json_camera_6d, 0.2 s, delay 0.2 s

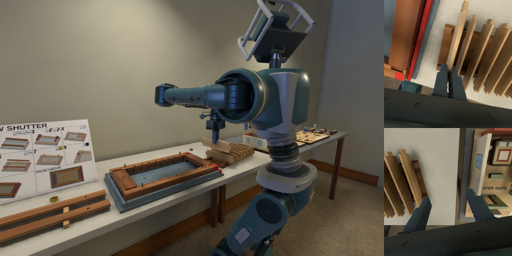R 388 -5 1230, 0 98 19, 65 -15 74, 63. L 129 74 976, 1 98 19, 71 -14 69, 5. Base. Camera 388, 0 -98 -19
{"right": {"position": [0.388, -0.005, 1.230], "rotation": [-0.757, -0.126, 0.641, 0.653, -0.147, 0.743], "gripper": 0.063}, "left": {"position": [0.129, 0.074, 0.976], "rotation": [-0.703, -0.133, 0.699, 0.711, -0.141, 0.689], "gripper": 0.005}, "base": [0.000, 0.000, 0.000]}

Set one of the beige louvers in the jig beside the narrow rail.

{"right": {"position": [0.388, -0.005, 1.230], "rotation": [-0.757, -0.126, 0.641, 0.653, -0.147, 0.743], "gripper": 0.063}, "left": {"position": [0.129, 0.074, 0.976], "rotation": [-0.703, -0.132, 0.699, 0.711, -0.141, 0.689], "gripper": 0.000}, "base": [-0.001, 0.000, -0.004]}
